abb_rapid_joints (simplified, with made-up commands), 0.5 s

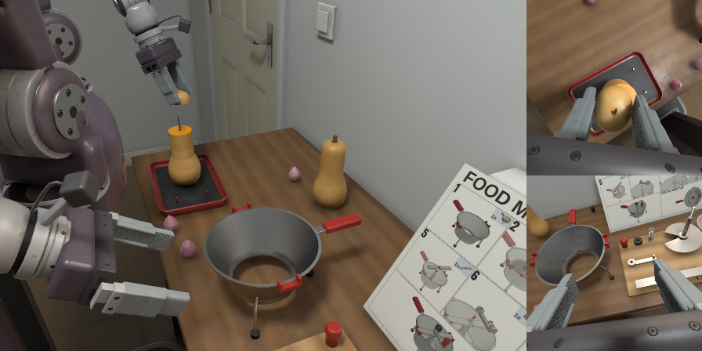R joints 124 6 49 137 65 51 -10, 166 -313 234, 84 -2 -55, -5 -100 -5, 94. L joints 29 -2 25 140 70 23 42, 305 230 245, 31 -26 -92, -67 -74 -1, 46. Torso joints 763. Base. Camera 138 -673 574, 33 78 -52, 92 -39 0
T_ROB_R: MoveAbsJ [123.7,6.1,48.5,137.5,65.5,51.0,-10.0], v10, fine, tool0;
T_ROB_R: g_MoveTo 94.0;
T_ROB_L: MoveAbsJ [29.2,-1.6,24.8,139.6,69.7,23.5,42.4], v10, fine, tool0;
T_ROB_L: g_MoveTo 45.6;
Set_torso [763.5];
Set_base [0.0,0.0,0.0];

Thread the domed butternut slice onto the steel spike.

T_ROB_R: MoveAbsJ [123.7,6.1,48.5,137.5,65.5,51.0,-10.1], v10, fine, tool0;
T_ROB_L: MoveAbsJ [36.1,-5.9,29.5,142.6,68.8,24.2,33.8], v100, fine, tool0;
T_ROB_L: g_MoveTo 44.4;
Set_base [0.1,0.0,0.0];
